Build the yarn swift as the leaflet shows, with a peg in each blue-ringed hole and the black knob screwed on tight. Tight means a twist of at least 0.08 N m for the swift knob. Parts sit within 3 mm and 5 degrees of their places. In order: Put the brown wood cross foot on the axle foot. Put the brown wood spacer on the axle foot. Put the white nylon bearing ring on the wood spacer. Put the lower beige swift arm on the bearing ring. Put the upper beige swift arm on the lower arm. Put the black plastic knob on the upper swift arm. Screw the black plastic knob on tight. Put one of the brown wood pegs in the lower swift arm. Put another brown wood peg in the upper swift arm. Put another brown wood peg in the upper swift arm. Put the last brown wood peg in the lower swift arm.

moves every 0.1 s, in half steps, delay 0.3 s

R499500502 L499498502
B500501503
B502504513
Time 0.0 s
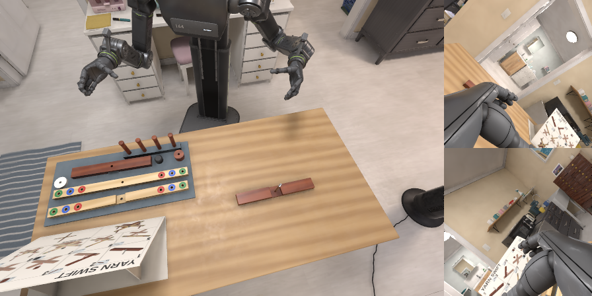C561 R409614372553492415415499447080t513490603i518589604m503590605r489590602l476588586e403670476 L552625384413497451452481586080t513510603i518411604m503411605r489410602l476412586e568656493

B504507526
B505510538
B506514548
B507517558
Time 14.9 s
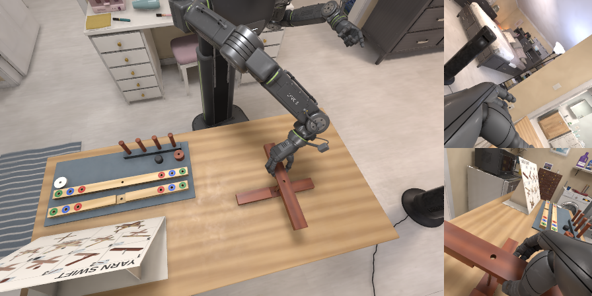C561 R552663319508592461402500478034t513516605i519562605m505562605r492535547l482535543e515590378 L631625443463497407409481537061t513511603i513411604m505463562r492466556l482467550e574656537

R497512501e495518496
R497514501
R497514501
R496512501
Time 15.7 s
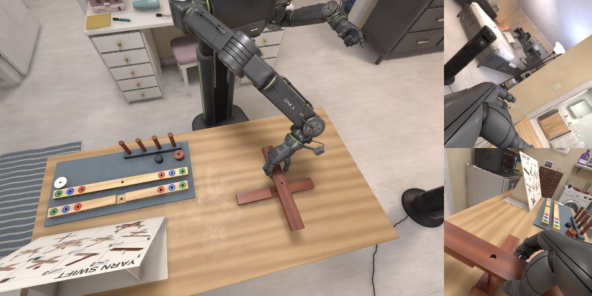C561 R551668319509592461402500478034t513516605i519562605m505562605r492535547l482535543e514594377 L631625443463497407409481537061t513511603i513411604m505463562r492466556l482467550e575656537

hold
hold
hold
hold
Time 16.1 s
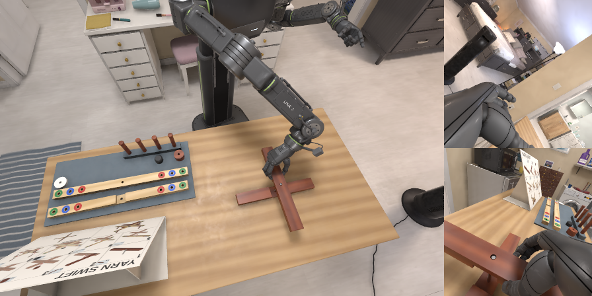C561 R551669319509592461402500478034t513516605i519562605m505562605r492535547l482535543e514595377 L631625443463497407409481537061t513511603i513411604m505463562r492466556l482467550e575656537

R495498502
R493498502
hold
hold
R496498501500500500500
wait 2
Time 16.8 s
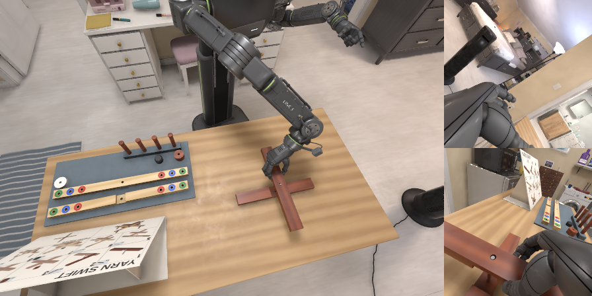C561 R550670319509592461402500478034t512516605i519562605m505562605r492535547l482535543e514595377 L631625443463497407409481537061t513511603i513411604m505463562r492466556l482467550e575656537

hold
R497516501e501522498
R499536502e504544501
R499558502e502564505
R499568502500502500500e506576513
R497568503e512576515
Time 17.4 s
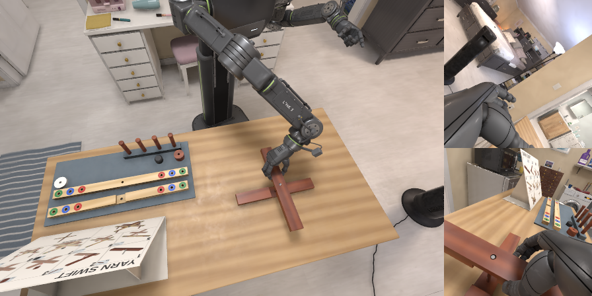C561 R550671319509592461402500478034t512516605i519562605m505562605r492535547l482535543e514595377 L631625443463497407409481537061t513511603i513411604m505463562r492466556l482467550e575656537

R497562503t501523493i499488497m500489497r500501500e510572519
R497552503t500508498i500496499m500496499e508560518
R497540503t500499500i500501500m500501500r500499500e506548517
R497524501i500502500r500499500
